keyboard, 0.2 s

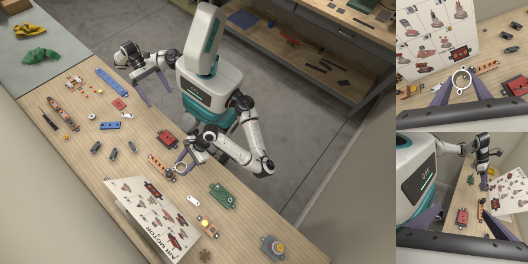R -162 882 674, 51 66 -55, -63 -15 -76, 128. L -48 997 350, -48 83 -29, -51 0 86, 56. Base. Camera 1151, 3 88 48, 100 -3 0

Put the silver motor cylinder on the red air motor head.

L> a20 w45 e12 x8
